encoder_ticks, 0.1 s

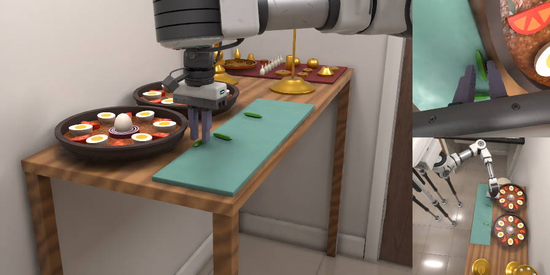R joints -56 91 103 120 -84 -78 24, 656 -18 35, 0 1 -100, 100 3 0, 19. Torso joints 676. Base. Camera 75 839 411, 52 -78 -35, -84 -54 -2
1409,3088,3222,3410,1090,1158,2324,19,676,0,0,2048

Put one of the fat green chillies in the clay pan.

1410,3084,3232,3407,1099,1165,2323,19,674,0,0,2048
